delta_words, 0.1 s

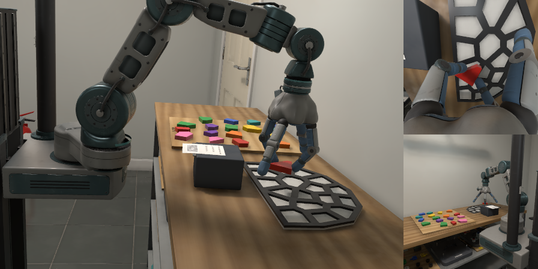R 215 279 864, -1 100 0, 81 1 -58, 32, tips 0 -25 158, 114 0 147, 0 26 158, -114 0 147. Base. Camera 359, 2 26 97, 100 -9 0

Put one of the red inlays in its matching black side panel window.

R right 5 down 26 near 14 cw 3 close 14t500503499i500500500m500494498r500500500 B500500500
